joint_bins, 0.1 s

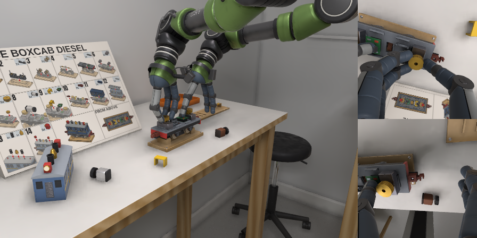R joints -3 16 62 49 -79 83, 554 -97 68, 1 14 -99, -2 -99 -14, 126, tips 0 -75 145, 12 74 146, -12 74 146. L joints -24 26 53 -31 -100 -56, 556 59 88, 1 -5 -100, -16 99 -6, 15, tips 0 16 145, 12 -16 146, -12 -15 146. Torso joints 843. Base. Camera 26 689 351, 58 -76 -31, -79 -61 2

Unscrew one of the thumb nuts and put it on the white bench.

128 128 128 128 128 128 237 128 128 128 128 128 128 128 128 128 132 134 118 150 119 169 0 128 128 128 128 128 128 128 128 128 128 128 128 128
